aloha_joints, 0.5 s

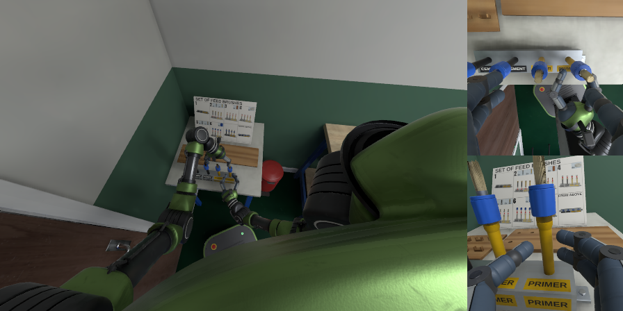R joints -39 -17 65 -151 -46 -111, 435 -144 90, 93 -37 0, -37 -93 0, 26, tips 0 -22 146, 12 21 146, -12 21 147. L joints -31 21 86 41 -104 96, 483 -99 217, 4 -2 -100, -58 -81 -1, 95, tips 0 56 146, 12 -56 147, -12 -55 147. Torso joints 823. Base. Head -22 60. Camera 94 -28 963, 46 -19 -87, -38 -92 0
[-0.534, 0.360, 1.507, 0.719, -1.823, 1.669, 0.75, 0.000, 0.056, 0.146, 0.012, -0.056, 0.147, -0.012, -0.055, 0.147, -0.674, -0.301, 1.140, -2.633, -0.804, -1.941, 0.21, 0.000, -0.022, 0.146, 0.012, 0.021, 0.146, -0.012, 0.021, 0.147, 0.823, 0.000, 0.000, 0.000, -0.392, 1.044]

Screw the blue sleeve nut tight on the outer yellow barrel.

[-0.635, 0.225, 1.648, 0.559, -1.418, 2.232, 0.79, 0.000, 0.058, 0.146, 0.012, -0.058, 0.147, -0.012, -0.057, 0.147, -0.602, -0.286, 1.133, -2.709, -0.774, -1.892, 0.21, 0.000, -0.023, 0.146, 0.012, 0.021, 0.146, -0.012, 0.021, 0.147, 0.823, 0.000, 0.000, 0.000, -0.389, 1.042]
